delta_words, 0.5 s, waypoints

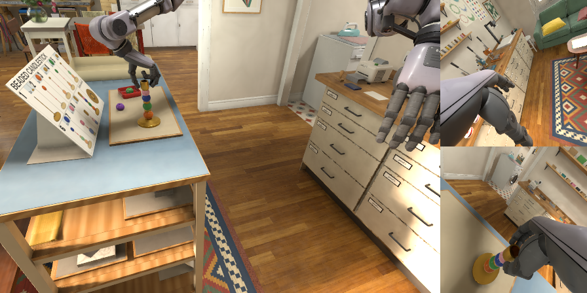R -261 364 891, 0 100 -1, 86 0 52, 37, tips 15 21 124, 23 73 125, 5 73 125, -11 40 66, -27 38 60. L 321 209 390, 0 100 0, 51 0 86, 96, tips 15 12 123, 26 -105 124, 5 -106 125, -16 -106 122, -40 -102 103. Base. Camera 542, 3 58 81, 100 -6 0

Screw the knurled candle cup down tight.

R up 1 tipaway 0 close 13t500508500i499492500m500492500r500500500l500500500 L right 0 B500500500
